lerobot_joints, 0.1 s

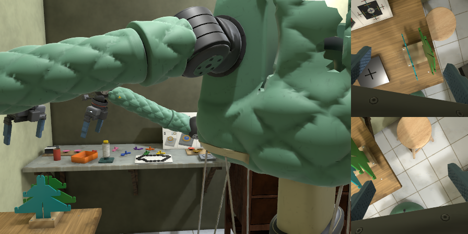R joints 50 12 -55 103 -141 102 36, 749 130 309, 29 16 -94, 48 -88 0, 110. L joints 55 68 -58 119 -117 86 62, 708 420 341, 29 8 -95, 27 -96 0, 110. Torso joints 882. Base. Camera -323 775 553, 66 -74 -15, -75 -66 0
{"right_j1.pos": 49.5, "right_j2.pos": 11.7, "right_j3.pos": -55.3, "right_j4.pos": 103.4, "right_j5.pos": -141.0, "right_j6.pos": 101.8, "right_j7.pos": 36.1, "right_grip.pos": 100, "left_j1.pos": 54.6, "left_j2.pos": 68.5, "left_j3.pos": -58.3, "left_j4.pos": 118.8, "left_j5.pos": -117.4, "left_j6.pos": 86.1, "left_j7.pos": 61.9, "left_grip.pos": 100, "t1.pos": 882.0, "forward.pos": 0.0, "left.pos": 0.0, "turn_left.pos": 0.0}

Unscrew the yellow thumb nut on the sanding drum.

{"right_j1.pos": 49.5, "right_j2.pos": 11.7, "right_j3.pos": -55.3, "right_j4.pos": 103.4, "right_j5.pos": -141.0, "right_j6.pos": 101.8, "right_j7.pos": 36.1, "right_grip.pos": 100, "left_j1.pos": 54.6, "left_j2.pos": 68.4, "left_j3.pos": -58.3, "left_j4.pos": 118.8, "left_j5.pos": -117.4, "left_j6.pos": 86.1, "left_j7.pos": 61.9, "left_grip.pos": 100, "t1.pos": 882.0, "forward.pos": 16.6, "left.pos": -4.5, "turn_left.pos": -0.6}
